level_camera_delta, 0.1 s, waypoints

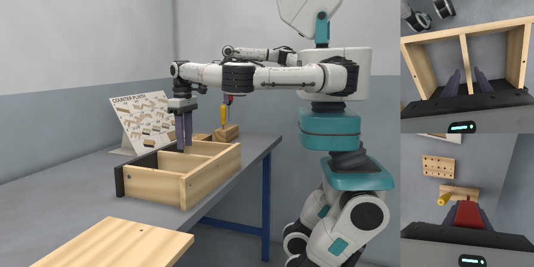R 146 213 1759, 0 100 -1, 46 1 89, 42. L -64 284 1127, 0 100 0, -46 0 -89, 44. Base. Camera 420, -1 21 98, 100 3 0

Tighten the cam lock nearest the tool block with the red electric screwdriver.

R500499500500500500490 L499506500500500500500 B500500500
